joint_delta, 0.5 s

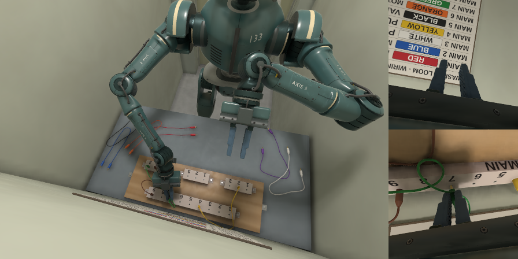R joints 76 33 -107 78 45 -35 60, 632 -157 65, 62 17 -77, -26 97 0, 8. L joints 96 24 -69 115 47 -104 76, 510 58 450, 82 0 -57, 0 100 1, 22. Torso joints 455. Base. Camera 676 18 906, -41 -16 -90, -24 97 -6

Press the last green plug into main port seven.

R481479490455534516471492 L499498498491499506495500 B500500500
